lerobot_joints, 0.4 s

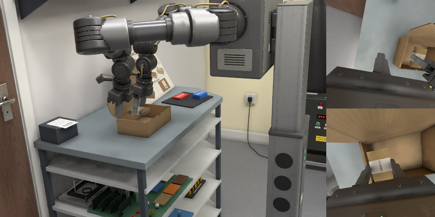R joints 89 -8 -112 87 -69 -15 4, 509 39 109, 26 1 -97, 1 -100 -1, 54. L joints 91 41 -109 122 -60 -25 -13, 494 219 150, 31 -16 -94, 0 -98 17, 0. Torso joints 806. Base. Camera -297 1376 628, 43 -84 -32, -90 -44 -5
{"right_j1.pos": 89.1, "right_j2.pos": -7.9, "right_j3.pos": -111.9, "right_j4.pos": 86.6, "right_j5.pos": -69.0, "right_j6.pos": -14.7, "right_j7.pos": 4.3, "right_grip.pos": 49, "left_j1.pos": 91.5, "left_j2.pos": 41.3, "left_j3.pos": -109.4, "left_j4.pos": 122.0, "left_j5.pos": -59.7, "left_j6.pos": -24.7, "left_j7.pos": -13.0, "left_grip.pos": 0, "t1.pos": 806.3, "forward.pos": 0.0, "left.pos": 0.0, "turn_left.pos": 0.0}

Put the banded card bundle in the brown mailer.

{"right_j1.pos": 83.8, "right_j2.pos": -8.8, "right_j3.pos": -115.3, "right_j4.pos": 80.6, "right_j5.pos": -64.8, "right_j6.pos": -16.9, "right_j7.pos": -0.3, "right_grip.pos": 38, "left_j1.pos": 91.4, "left_j2.pos": 41.3, "left_j3.pos": -109.4, "left_j4.pos": 121.9, "left_j5.pos": -59.6, "left_j6.pos": -24.7, "left_j7.pos": -13.1, "left_grip.pos": 0, "t1.pos": 806.2, "forward.pos": 0.0, "left.pos": 0.0, "turn_left.pos": 0.0}
